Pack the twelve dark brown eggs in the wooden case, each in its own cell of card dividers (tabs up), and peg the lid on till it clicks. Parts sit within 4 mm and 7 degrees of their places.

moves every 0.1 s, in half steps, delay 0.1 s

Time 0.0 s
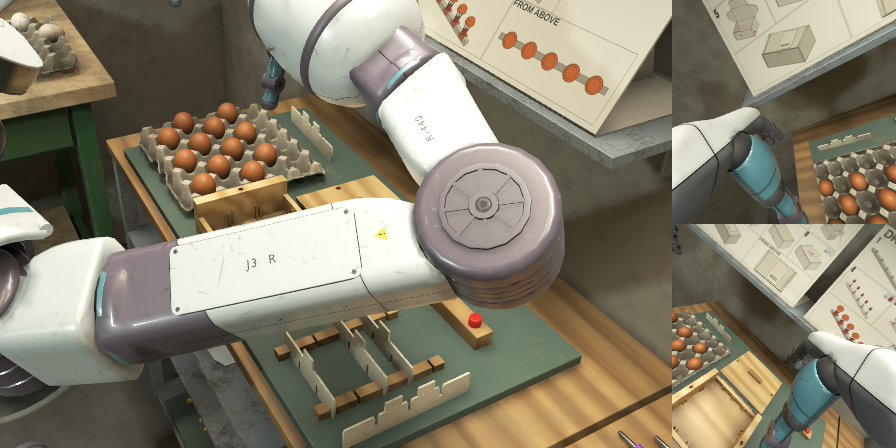C535 R495608485500600500571500570119t521486652i530630654m506630655e537588374 L442615602500600500429500430119t522514652i530370654m506370654e329625578

hold
L500508500t500497501i500503501m500504500
L500522500t500493501i500507501m500507500
L500540500t500490501i500510501m500510500
L500552500t500490500i500510500m500510500
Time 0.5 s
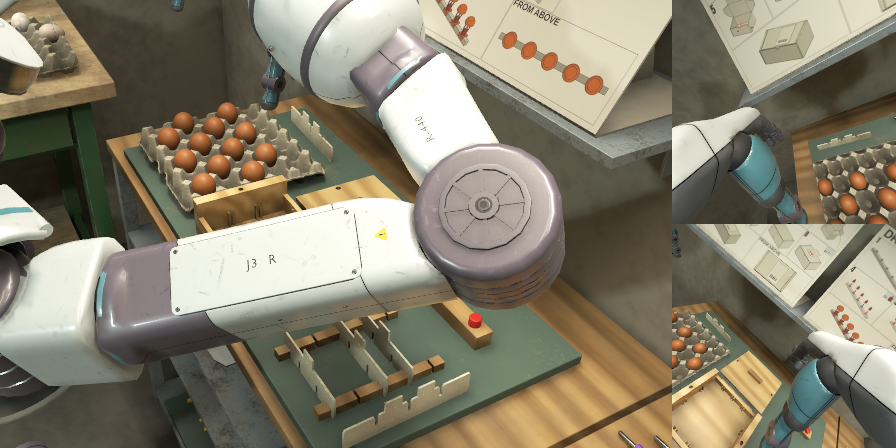C535 R495608485500600500571500570119t521486652i530630654m506630655e537588374 L442620602500600500429500430108t522506653i530378655m506377654e328627577

L500544500t500490500i500509500m500511500
Lt500490500i500510500m500511500
Lt500489500i500510500m500511500
Lt500489500i500510500m500511500
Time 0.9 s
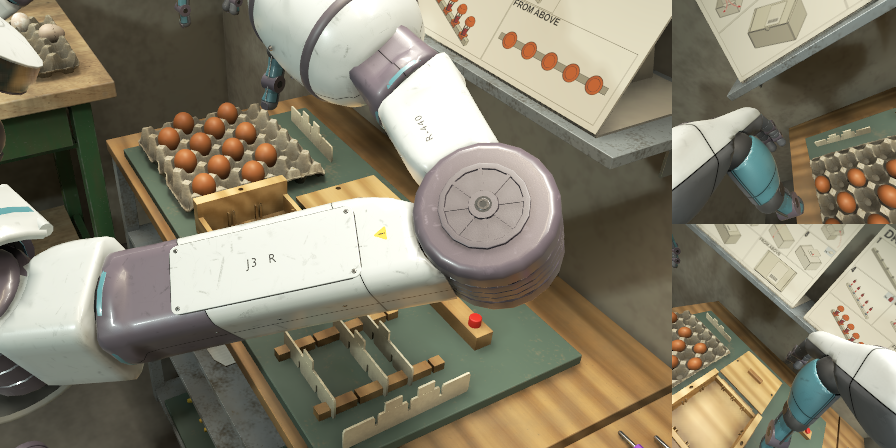C535 R495608485500600500571500570119t521486652i530630654m506630655e537588374 L442625602500600500429500430082t522493653i530391655m506391654e326630577

Lt500489500i500510500m500511500
Lt500489500i500511500m500511500
Lt500491500i500505500m500505500 B496503498
Lt500498500i500504500m500505500 B488508493
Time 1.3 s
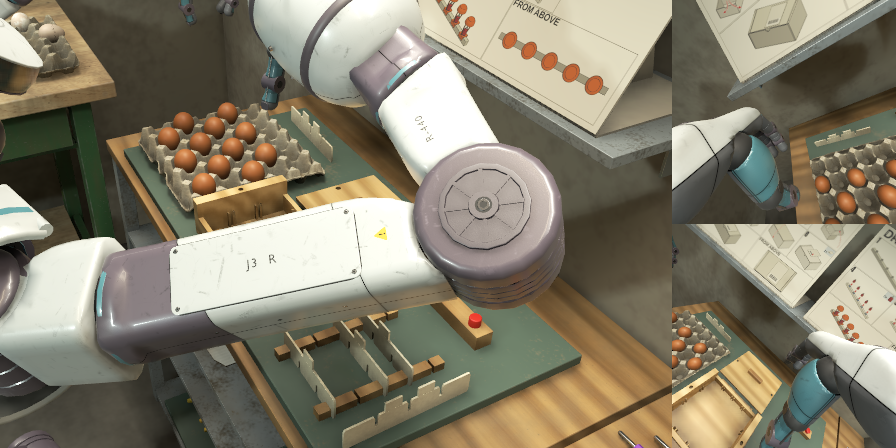C535 R495608485500600500571500570119t521486652i530630654m506630655e537588374 L442625602500600500429500430056t522480653i530403655m506404654e325630577

L496500499t500498500i500503500 B477516486
Lt499500500m500501500 B467524480
Lt500489499i500508499m500503499 B459530476
Lt500499500i500501500m500501500 B454533473
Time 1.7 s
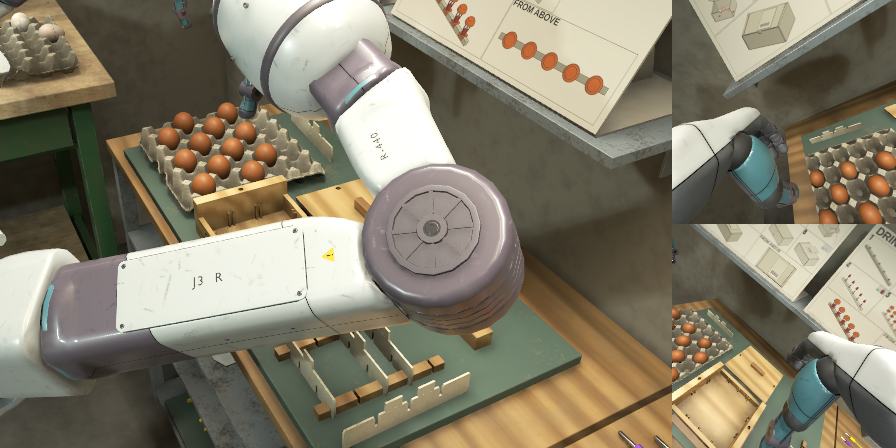C535 R484608476499600500575501566119t521486652i530630654m506630655e520588363 L437625595500600500425500434049t521477653i530408655m506407654e319630577

Lt500501500 B452535471
Lt500503500 B453534472
Lt500501500 B458531474
B465526479
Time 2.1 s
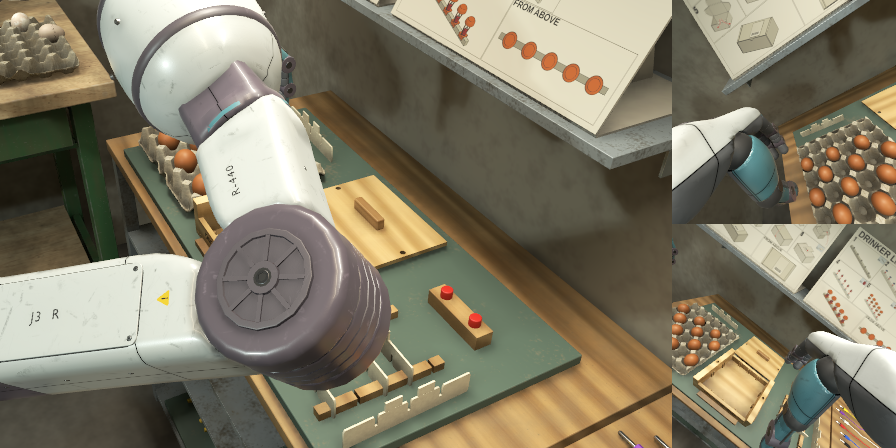C535 R465607463500600500580500560119t521486652i530630654m506630655e492588348 L428625586500600500420500440049t521477653i530407655m506407654e309630577

B473519484
B483511490
hold
hold
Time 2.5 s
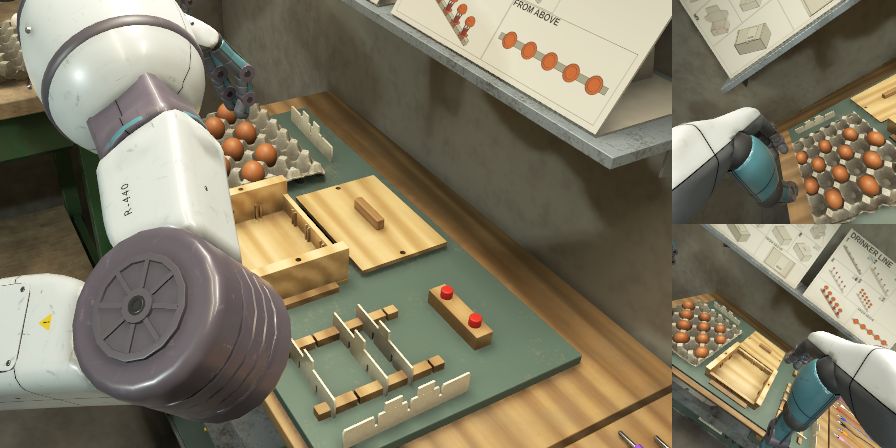C535 R456607458500600500582500557119t521486652i530630654m506630655e480588342 L424625582500600500418500443050t521477653i530407655m506407654e305630577

hold
hold
hold
hold
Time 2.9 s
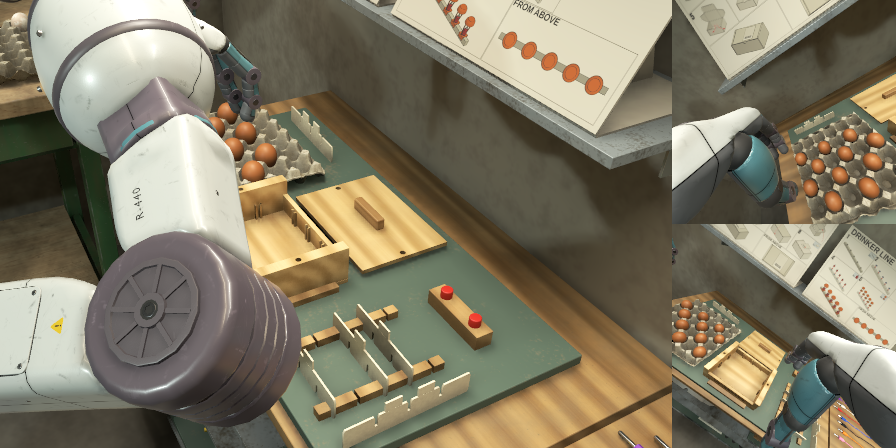C535 R458608459500600500582500557119t521486652i530630654m506630655e481588342 L425625582500600500418500442050t521477653i530407655m506407654e306630577

hold
hold
hold
hold
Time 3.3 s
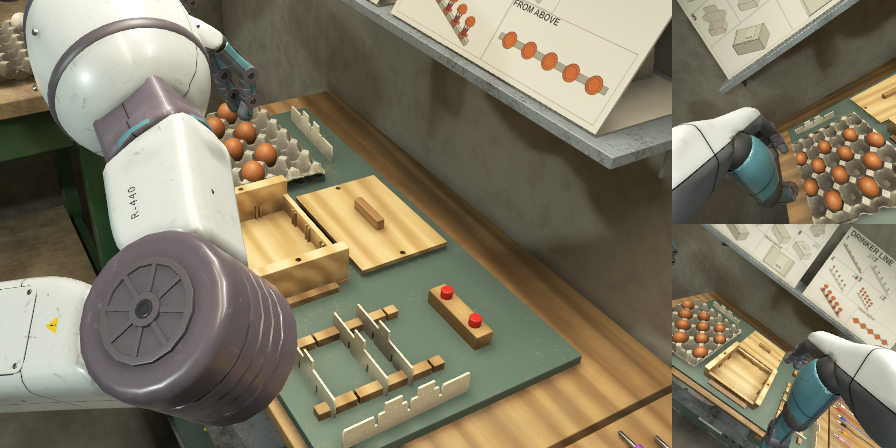C535 R458608459500600500582500557119t521486652i530630654m506630655e481588342 L425625582500600500418500442050t521477653i530407655m506407654e306630577

hold
L500500500
R500502500e501498498 L500502500e496496499
Re499494498 Le494492498
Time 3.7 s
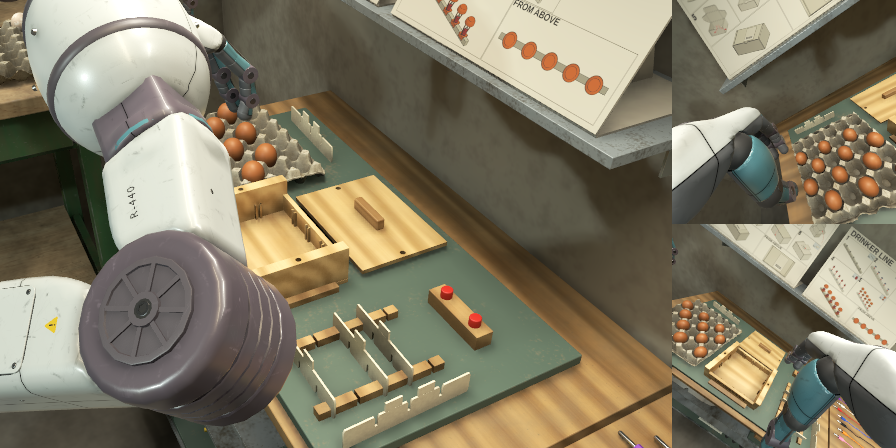C535 R458608459500600500582500557119t521486652i530630654m506630655e480588342 L425625582500600500418500442050t521477653i530407655m506407654e305630577

R500502500e499490496 L500502500e492488498
Re500488494 Le490486497
Re498484493 Le486480496
Re500484494 Le486480496
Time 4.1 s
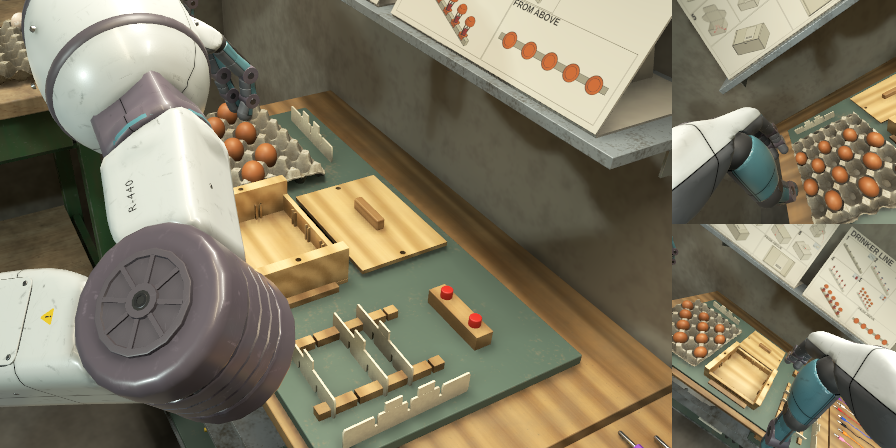C535 R458608459500600500582500557119t521486652i530630654m506630655e480585341 L425625582500600500418500442050t521477653i530407655m506407654e303626577

R502502501e500480494 Le487478494
Re498476491 Le485472494
Re498474491 Le483472495
Re498476491 Le483472495
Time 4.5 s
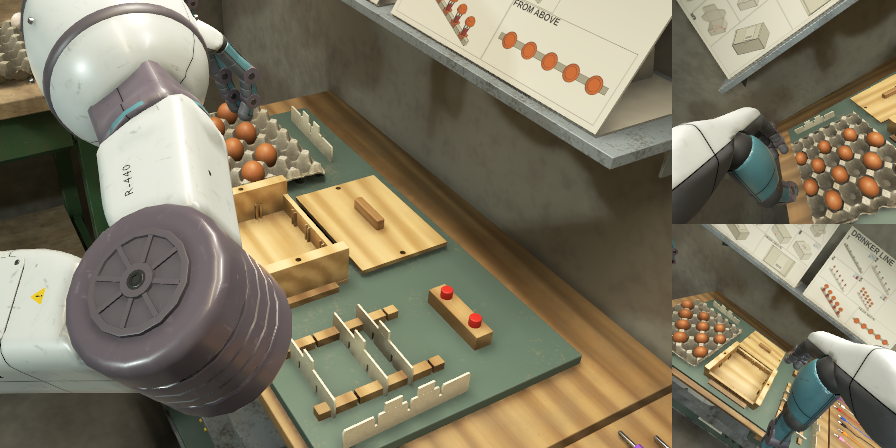C535 R458608459500600500582500557119t521486652i530630654m506630655e480580339 L425625582500600500418500443050t521477653i530407655m506407654e300621575

Re498476491 Le485470496
Re498476493 Le485472496
Re498478493 Le487474494
Re500478494 Le487474494
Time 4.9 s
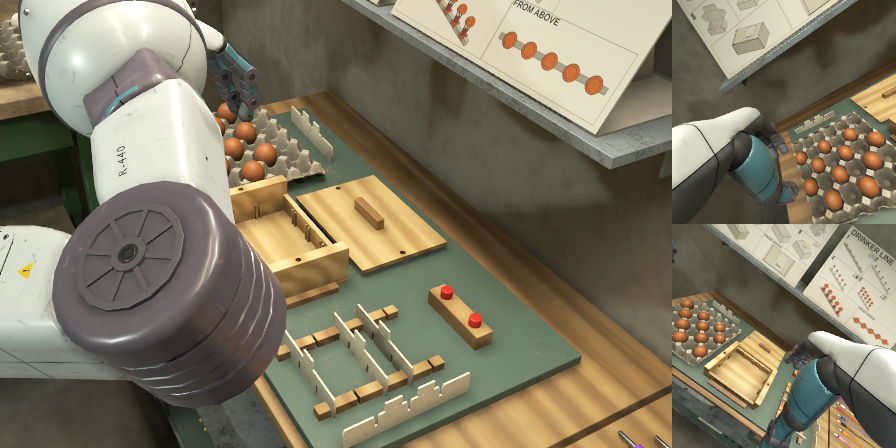C535 R458608459500600500582500557119t521486652i530630654m506630655e479575338 L425626582500600500418500442050t521477653i530407655m506407654e297615574

R500500500e498474493 Le487468494
Re498474493 L500500500e487468494
Re497478495 Le489474495
R500500500e497482495 Le491478495
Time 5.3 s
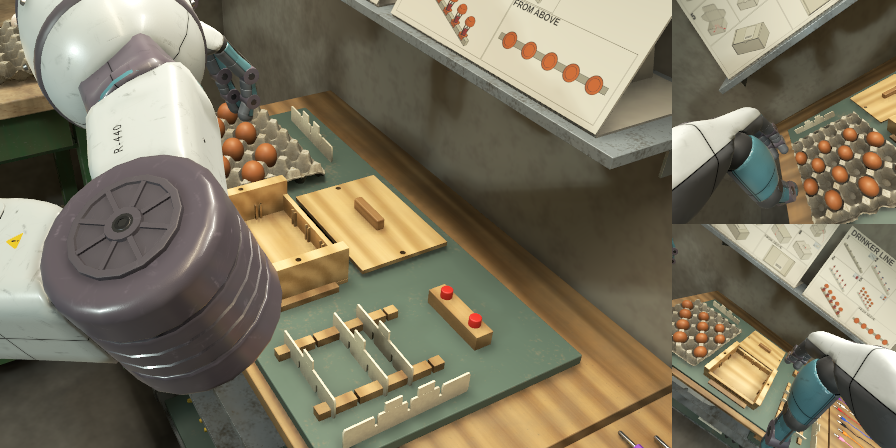C535 R458608459500600500582500557119t521486652i530630654m506630655e479570337 L425625582500600500418500442050t521477653i530407655m506407654e295609573

R500498500e499486498 L500500500e493482496
Re499488498 L500496500e492486498
Le496490499
hold
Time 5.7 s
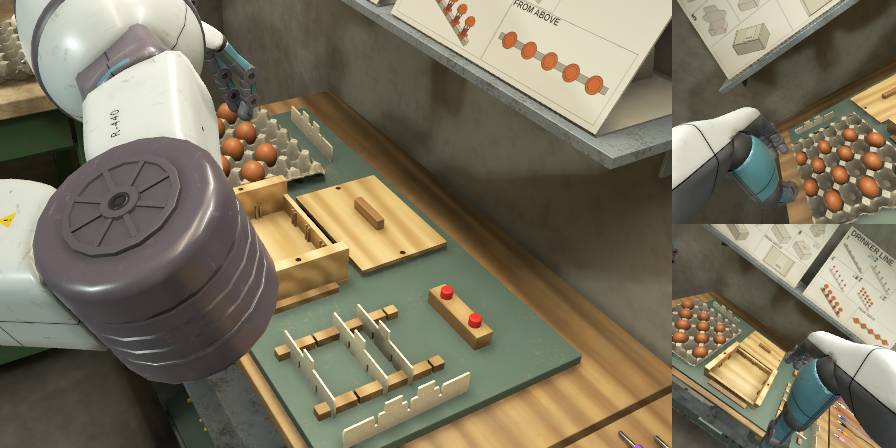C535 R458608459499600500582501557119t521486652i530630654m506630655e479568336 L425626582500600500418500443050t521477653i530407655m506407654e294606573

hold
hold
R524514486500496500500 L500528500t500498500i500504500m500502500
R551534472500494500500 L502560501t500494500i500507500m500506500
